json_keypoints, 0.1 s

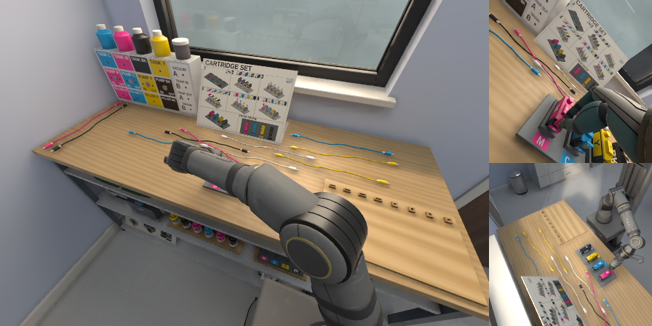R 380 431 82, 10 2 -99, 99 -8 10, 0, tips 13 33 105, 14 45 106, 5 38 53. Base. Camera 15 189 553, 65 25 -72, 36 -93 0
{"arm": {"points": [367.7, 428.9, 200.9, 370.0, 432.2, 80.6, 389.9, 430.6, 82.6], "thumb": [12.9, 32.9, 104.5], "index": [13.7, 44.6, 105.9], "middle": [5.2, 37.8, 53.1]}, "base": [0.0, 0.0, 0.000]}

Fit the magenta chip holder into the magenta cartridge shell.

{"arm": {"points": [367.3, 428.7, 197.7, 369.6, 432.1, 77.4, 389.5, 430.5, 79.4], "thumb": [14.5, 41.6, 101.6], "index": [14.8, 36.4, 103.4], "middle": [5.2, 37.9, 53.0]}}
